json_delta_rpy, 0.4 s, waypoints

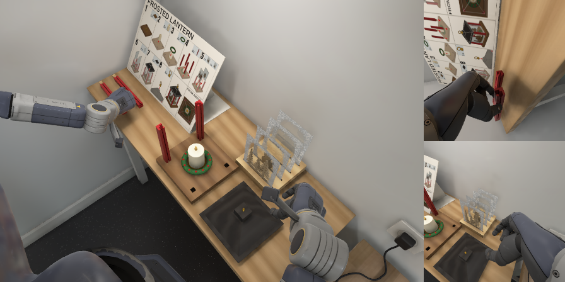R 450 -242 233, -1 42 -91, 100 2 0, 19, tips 15 23 124, 15 71 126, 6 43 74, -10 40 66, -21 39 59. L 460 414 47, 12 74 -66, -98 19 4, 4, tips 15 -32 124, 16 -59 125, 6 -44 66, -10 -41 58, -21 -39 53. Base. Camera 138 -306 900, 42 36 -83, 67 -74 1

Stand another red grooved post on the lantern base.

{"right": {"position": {"x": -0.1, "y": -0.1, "z": 0.1}, "thumb": {"thumb_x": 0.2, "thumb_y": 0.1, "thumb_z": 0.0}, "index": {"index_x": -0.6, "index_y": 0.0, "index_z": -0.9}, "middle": {"middle_x": -0.3, "middle_y": 0.3, "middle_z": -0.3}, "ring": {"ring_x": -0.1, "ring_y": 0.0, "ring_z": -0.6}, "little": {"little_x": 0.2, "little_y": 0.0, "little_z": 0.1}}, "left": {"position": {"x": -38.6, "y": -72.1, "z": 60.4}, "rotation": {"roll": -11.8, "pitch": 12.8, "yaw": -13.9}, "grip": 0.00, "thumb": {"thumb_x": 3.1, "thumb_y": -25.3, "thumb_z": -10.5}, "index": {"index_x": 4.6, "index_y": 25.9, "index_z": -12.1}, "middle": {"middle_x": 0.0, "middle_y": -1.1, "middle_z": -3.0}, "ring": {"ring_x": -0.1, "ring_y": -0.3, "ring_z": -1.6}, "little": {"little_x": 0.4, "little_y": -0.7, "little_z": -0.8}}, "base": {"forward": 0.0, "left": -0.1, "turn_left": 0.0}}
